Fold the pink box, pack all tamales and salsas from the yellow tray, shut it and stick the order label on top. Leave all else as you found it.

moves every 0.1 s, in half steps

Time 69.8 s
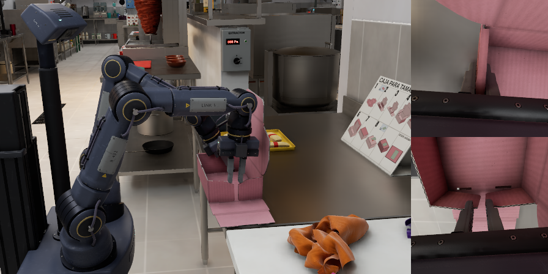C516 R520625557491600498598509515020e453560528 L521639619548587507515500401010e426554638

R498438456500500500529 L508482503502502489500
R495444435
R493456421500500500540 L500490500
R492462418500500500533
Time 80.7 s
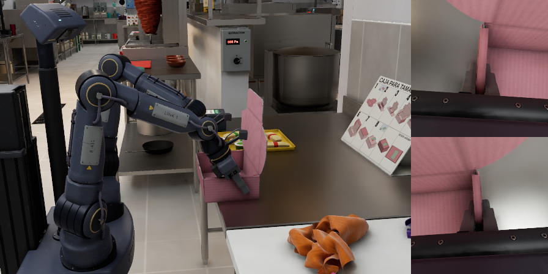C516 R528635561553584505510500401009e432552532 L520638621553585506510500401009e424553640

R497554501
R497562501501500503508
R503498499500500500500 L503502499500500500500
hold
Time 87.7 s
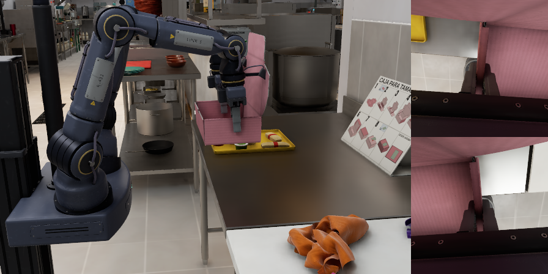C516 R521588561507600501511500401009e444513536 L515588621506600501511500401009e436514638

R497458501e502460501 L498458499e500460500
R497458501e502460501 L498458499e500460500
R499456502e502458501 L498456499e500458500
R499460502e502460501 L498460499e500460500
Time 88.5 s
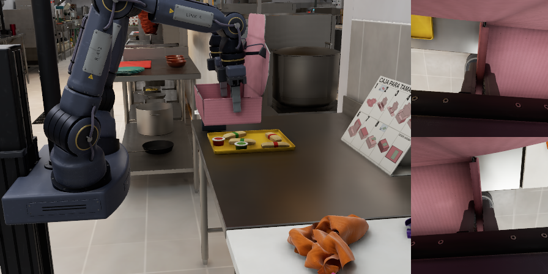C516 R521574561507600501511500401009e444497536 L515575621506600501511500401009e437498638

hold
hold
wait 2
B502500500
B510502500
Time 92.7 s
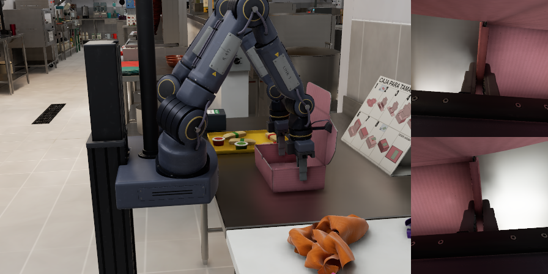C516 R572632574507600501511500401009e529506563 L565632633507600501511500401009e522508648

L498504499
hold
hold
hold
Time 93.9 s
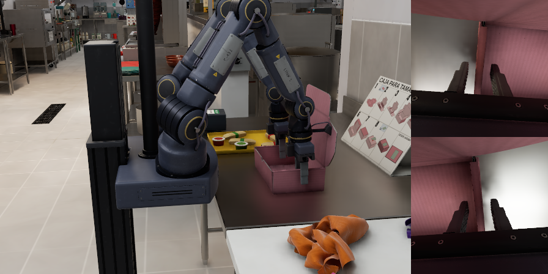C516 R572633574507600501511500401035e529507563 L565633633507600500511500401035e522508648

R496460499505500503500 L496470499
R492424494511500505500 L493440500
R487416480514500504500 L491428499
R485426464514498504500 L488434507502500501505
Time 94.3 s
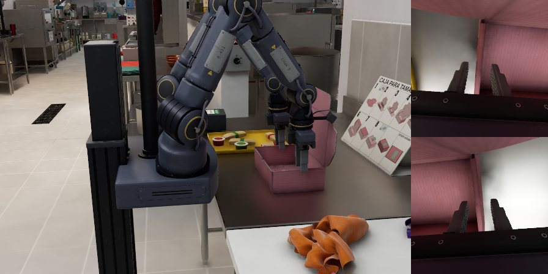C516 R570620572505600508511507401035e521501553 L564623633508600500511500401035e514503651

R486446445513498506500 L463462541501500503500
R487460429513500506500e464490438 L435490577501500503511
R486464423513500506500 L420504591501500503500
R485466421513498506500 L416506593499500504505
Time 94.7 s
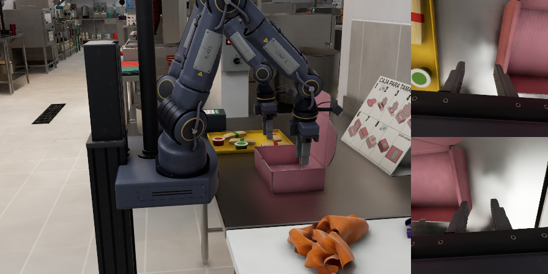C516 R567610558500598518511518402035e512498538 L553619647506600501511500401046e503498661

R485468418511498505500 L416504593
R486470426511500505500 L418504595501500503505
R489480455 L417504596501500503500
R496492485502500501500 L417504596499500504506
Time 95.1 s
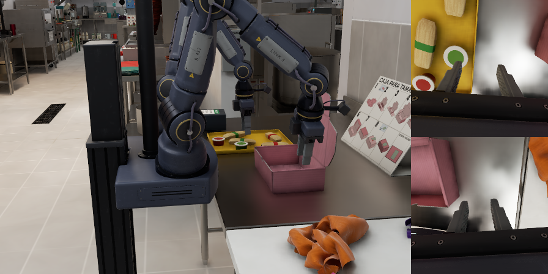C516 R565604543497597526511526404035e506498530 L535620668504600500511500401056e489496674

L418504595
L418506595502500504505
L418504595502500504500
L423504588501500506500
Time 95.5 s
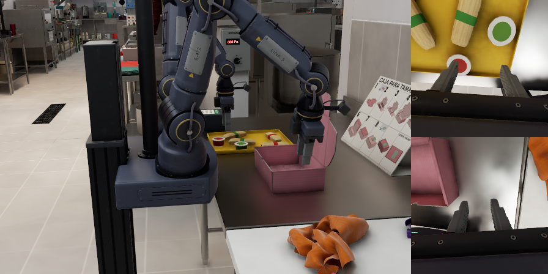C516 R565604543497597526511526404035e506498530 L517621688502600500511499401067e474497680

L452502554
L484500521
hold
hold
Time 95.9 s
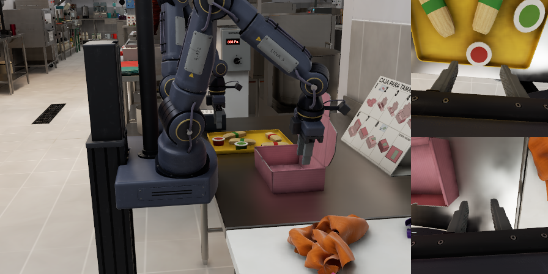C516 R565604543497597526511526404035e506498530 L511621696500600500511500401067e472497680

hold
hold
L500530500
L500560500
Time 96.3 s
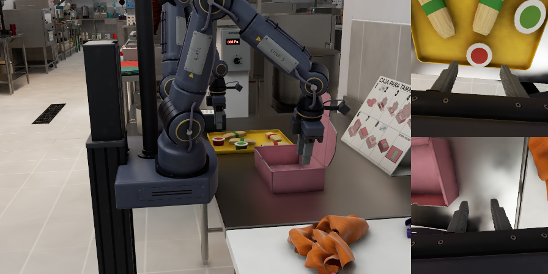C516 R565604543497597526511526404035e506498530 L512624696500600500511500401067e476497681

L500566500
L500554500
L497548501
L496540499
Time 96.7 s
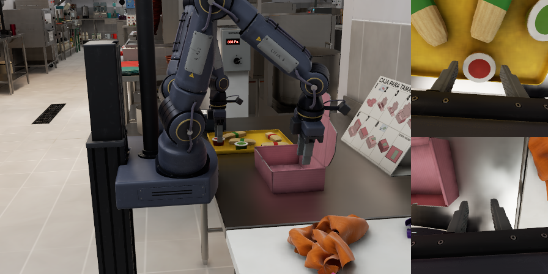C516 R565604543497597526511526404035e506498530 L512637696499600500511500401067e496502685

L498524499
hold
hold
L498498499498500499497
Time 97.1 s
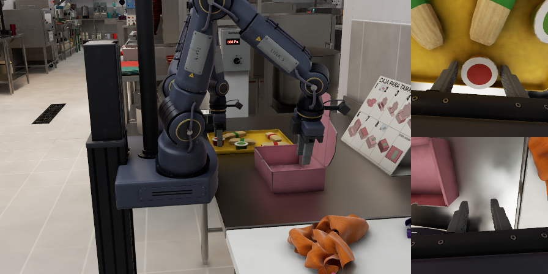C516 R565604543497597526511526404035e506498530 L512640696500600500511500401067e499505687

hold
hold
hold
L498498499501500498497
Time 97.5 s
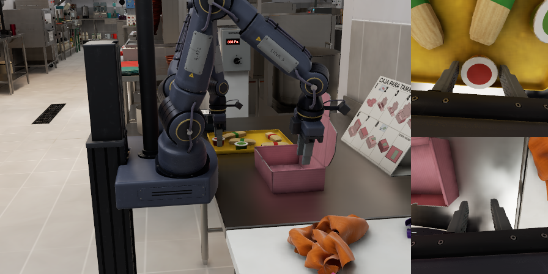C516 R565604543497597526511526404035e506498530 L512640696500600499511499401064e499505688

hold
L497500501500500500497
hold
L498500499500500500497
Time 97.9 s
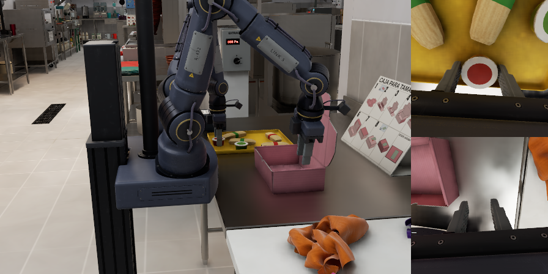C516 R565604543497597526511526404035e506498530 L512640696500600500511500401058e499505688

hold
L498498499500500500497
hold
L500498500500500500497
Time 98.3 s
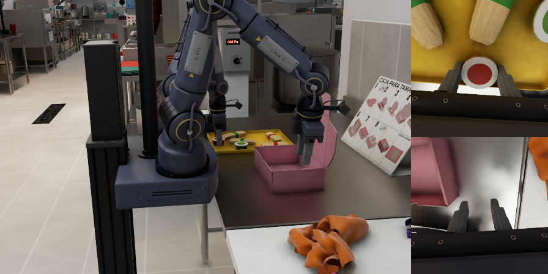C516 R565604543497597526511526404035e506498530 L512640696500600500511500401053e499505688

hold
L497494501500500500497
L497460501
L500424500
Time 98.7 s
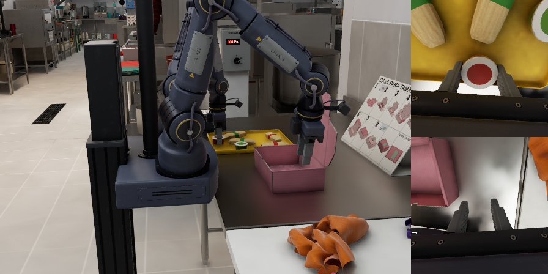C516 R565604543497597526511526404035e506498530 L512636696500600500511500401053e495502685

L499408497
L498414499
L497448501
L496484502
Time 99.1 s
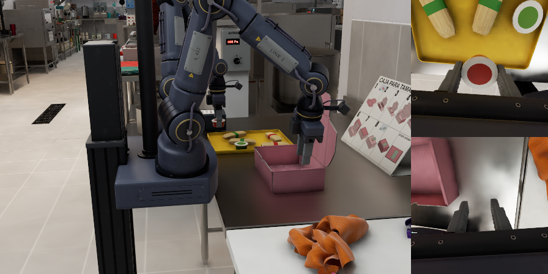C516 R565604543497597526511526404035e506498530 L512620696501600500511499401053e470497680

hold
hold
L529496459502500501500
L561494418504500501500
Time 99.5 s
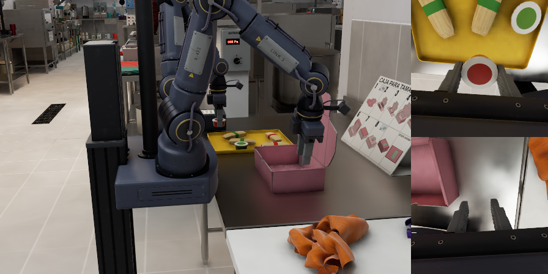C516 R565604543497597526511526404035e506498530 L512620695500600500511500401053e471497680

L574494403504500501500
L573496404504500501500e571496468
L571494403504500501500e576496454
L571494403504500498500
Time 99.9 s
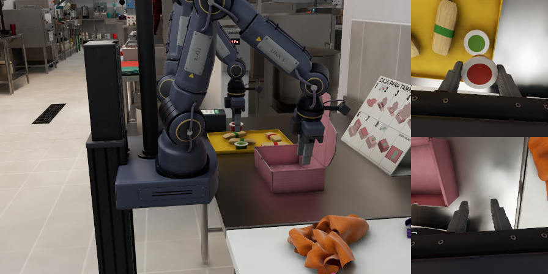C516 R565604543497597526511526404035e506498530 L528619674499600504510504401053e486496674

L571494403503500499500
L574494403503500499500
L574494403503500499500
L572494402503500499500
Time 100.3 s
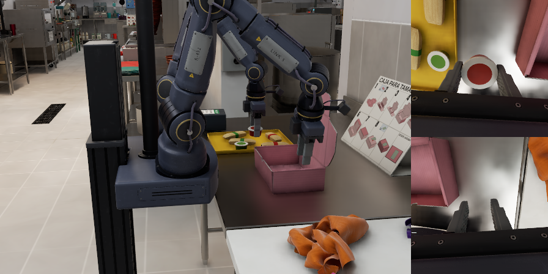C516 R565604543497597526511526404035e506498530 L546618650499600508511508401053e501497660

L572494406503498499500
L572496406503498499500
L573496404503500499500
L567500410503500499500
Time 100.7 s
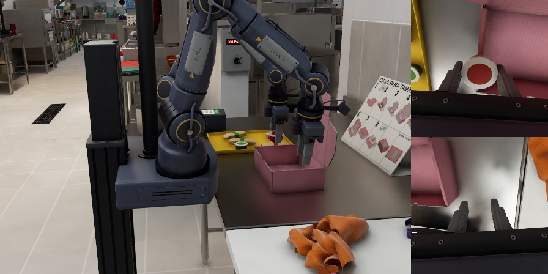C516 R565604543497597526511526404035e506498530 L562617630498599511512511401053e513502645

L550532435
L530568465501500498500
L513584494
L502580508
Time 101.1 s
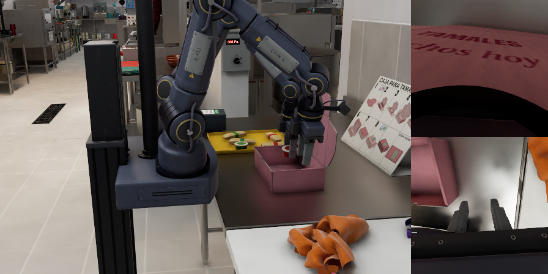C516 R565605543497597526511526404035e506498530 L570629620498599513512513401053e524512634

L498562511
L497542508
L497520505
hold
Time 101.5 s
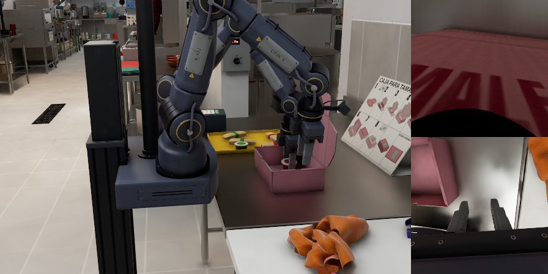C516 R565604543497597526511526404035e506498530 L570639621499599512512512401053e529517632

hold
hold
hold
L497498501500500500508
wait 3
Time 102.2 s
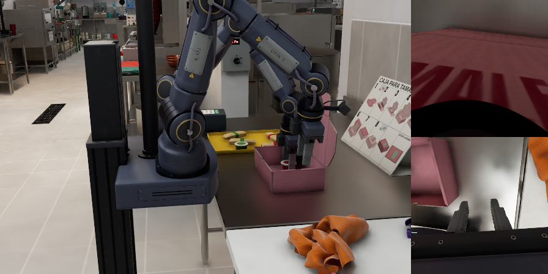C516 R565604543497597526511526404035e506498530 L570639621499599512512512401061e529517632

hold
hold
L499492502
L499458497
L499420490
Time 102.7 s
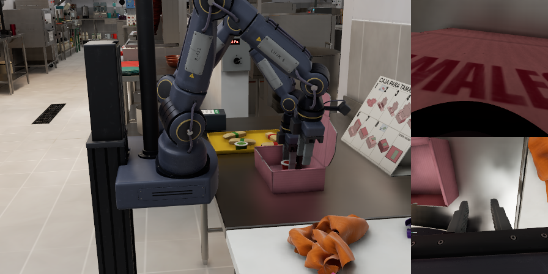C516 R565605543497597526511526404035e506498530 L570636621499599512512512401061e527515633

R497498501 L499402487
L495410497500504500504
L476444532499524502500
L452486572496546502500
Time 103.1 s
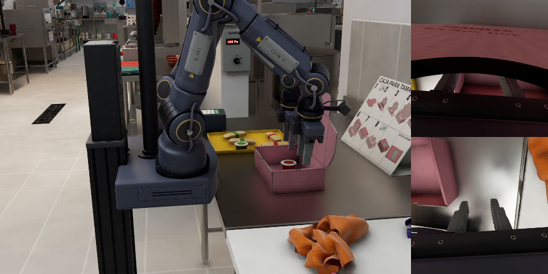C516 R565605542497597526511526404035e506498530 L568618622500599512504512401061e517506640

L442504591495556504500
L439504592495558504500
L443504587495558504500
L441504588495558504500
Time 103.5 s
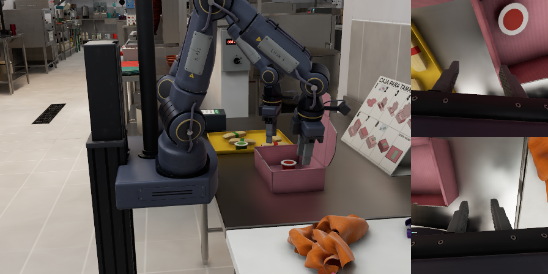C516 R565604543497597526511526404035e506498530 L556619642501600507461507408065e509501659

L441504588496556502500
L441504588496558502500
L441504588495558504500
L443504587495556504500
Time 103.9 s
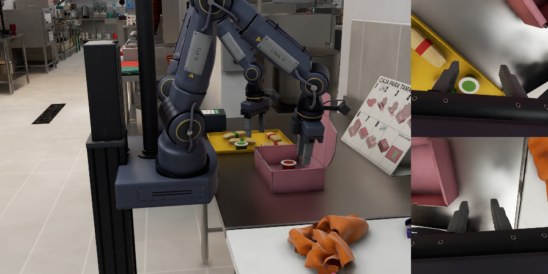C516 R565604543497597526511526404035e506498530 L544620661502600503426503433065e498499674

L441504588498558503505
L446504582498554503500
L465502549499532502500
L489500517500512500500
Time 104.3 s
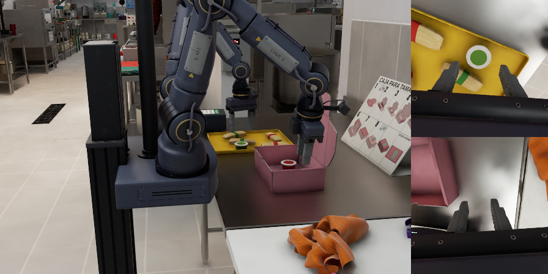C516 R565604543497597526511526404035e506498530 L533621677500600500407500463066e488499682

L500498500
L499498497500500500497
L498498499
hold
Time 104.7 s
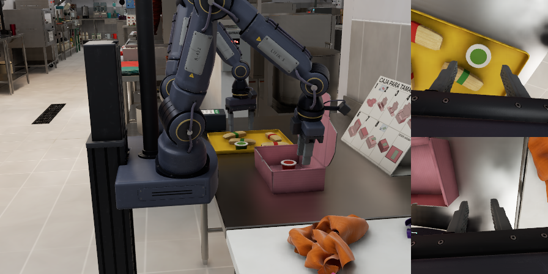C516 R565604543497597526511526404035e506498530 L533621677500600500407500464070e487499682

hold
hold
L499530502
L499560504
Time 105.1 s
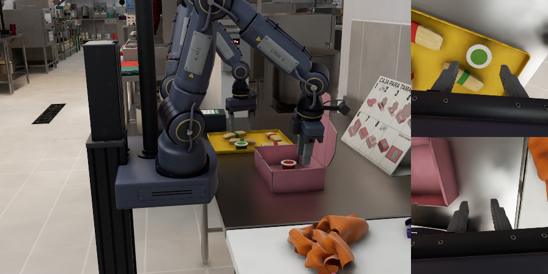C516 R565604543497597526511526404035e506498530 L533623677501600500407501464067e490500682

L498566503
L497556501
L496548499
L497542501
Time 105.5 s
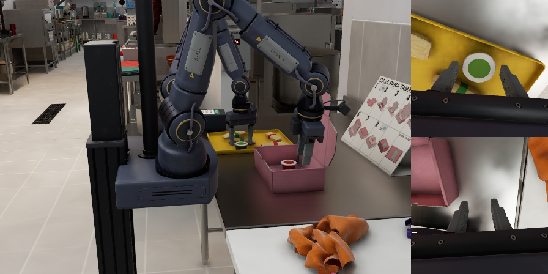C516 R565604543497597526511526404035e506498530 L533637678500600500407500464067e505505683

L498524499
hold
L497498501
L499498502500500500497
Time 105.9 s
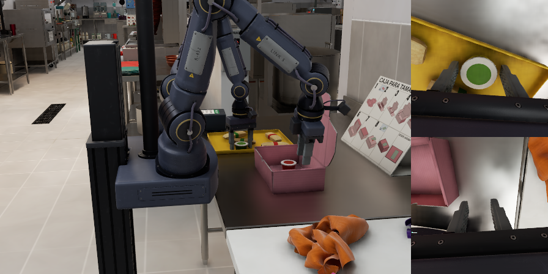C516 R565604543497597526511526404035e506498530 L533640678500600500407500464067e509507683

hold
hold
L498500499500500500497
hold
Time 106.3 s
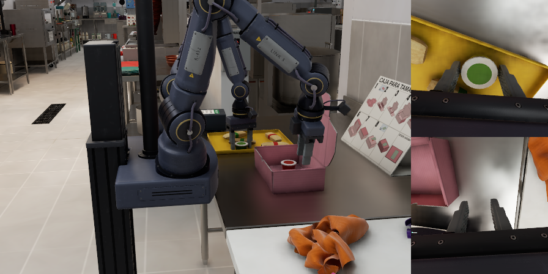C516 R565604543497597526511526404035e506498530 L533640678500600500407500464061e509507683

L498498499500500500497
hold
L497498501500500500497
hold
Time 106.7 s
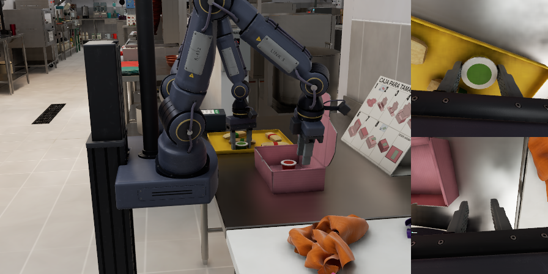C516 R565604543497597526511526404035e506498530 L533640678500600500407500464055e509507683

L498500499500500500497
hold
L498500499500500500497
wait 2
L499494502500500500497
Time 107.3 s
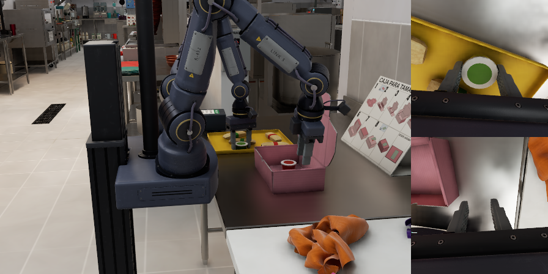C516 R565604543497597526511526404035e506498530 L533640678500600500407500464053e509507683

L499462502
L498426499
L497406498
L498412499
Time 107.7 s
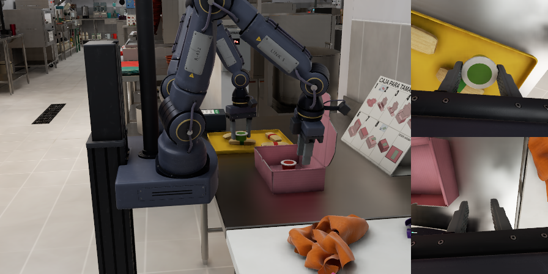C516 R565604543497597526511526404035e506498530 L533626678500600500407500464053e493501683

L499448502
L500484500
L500498500
hold
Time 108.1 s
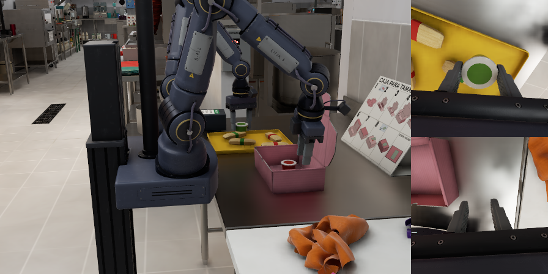C516 R565604543497597526511526404035e506498530 L533620678500600500407500464053e486499682

L500498493501496498500
L514496457504474498500
L528494418504450498500
L535494401505438496500e549496455
